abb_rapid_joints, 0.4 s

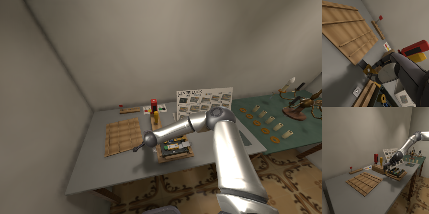R joints 99 25 54 109 42 57 -79, 492 3 896, 1 -2 -100, 99 12 1, 7, tips 13 27 104, 13 55 105, 6 38 53, -8 35 47. Torso joints 835. Base. Camera 133 -15 1513, 72 -13 -68, -17 -98 0
MoveAbsJ [99.1,24.7,53.9,109.0,42.1,56.9,-79.4], vmax, fine, tool0;
g_MoveTo 7.2;
Set_thumb [12.9,26.6,104.1];
Set_index [13.1,55.0,105.0];
Set_middle [5.6,37.9,52.8];
Set_ring [-8.4,35.4,46.9];
Set_torso [834.9];
Set_base [0.0,0.0,0.0];

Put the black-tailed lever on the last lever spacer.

MoveAbsJ [105.9,50.0,45.7,125.2,34.1,53.1,-80.4], vmax, fine, tool0;
g_MoveTo 0.0;
Set_thumb [13.3,33.4,101.8];
Set_index [14.1,47.1,102.9];
Set_middle [5.6,37.9,52.7];
Set_ring [-8.4,35.1,47.6];
Set_torso [831.5];
